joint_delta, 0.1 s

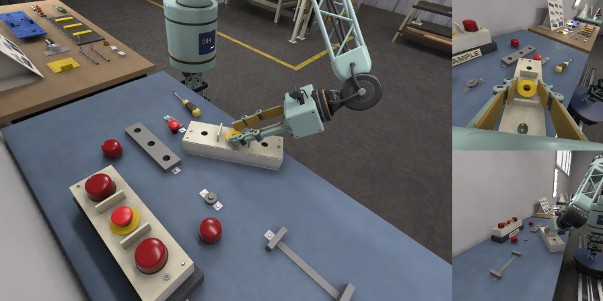R joints 18 73 56 -40 92 -38, 780 -467 93, -68 -46 -57, -55 83 0, 57. Torso joints 226. Base. Camera 1085 -895 569, -43 53 -74, 72 69 8

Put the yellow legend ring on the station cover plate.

R500502501501498502491 B500500500
